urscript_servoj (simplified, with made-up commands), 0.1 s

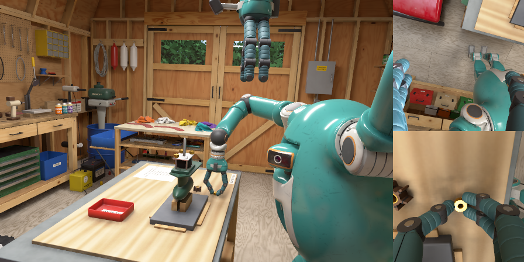R joints 75 86 -86 131 -102 65 76, 325 -293 30, 1 1 -100, -98 20 -1, 9, tips 0 -13 146, 12 13 147, -12 14 147. L joints 10 144 30 88 -33 109 -64, 305 316 504, 0 0 -100, 0 -100 0, 126, tips 0 75 145, 12 -74 147, -12 -74 147. Torso joints 476. Base. Camera 384 862 485, 3 -98 -17, -100 -4 5
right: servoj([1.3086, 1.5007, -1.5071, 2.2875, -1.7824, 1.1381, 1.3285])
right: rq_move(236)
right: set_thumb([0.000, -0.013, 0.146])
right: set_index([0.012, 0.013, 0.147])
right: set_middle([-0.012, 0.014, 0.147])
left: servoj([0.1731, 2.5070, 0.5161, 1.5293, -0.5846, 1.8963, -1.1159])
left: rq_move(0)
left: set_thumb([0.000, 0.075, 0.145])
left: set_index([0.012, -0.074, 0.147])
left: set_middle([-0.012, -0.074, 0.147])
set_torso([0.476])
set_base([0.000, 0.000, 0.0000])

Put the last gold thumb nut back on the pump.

right: servoj([1.3076, 1.5008, -1.5076, 2.2875, -1.7827, 1.1374, 1.3283])
right: rq_move(255)
right: set_thumb([0.000, -0.006, 0.143])
right: set_index([0.012, 0.009, 0.145])
right: set_middle([-0.012, 0.010, 0.145])
set_base([0.000, 0.000, -0.0004])
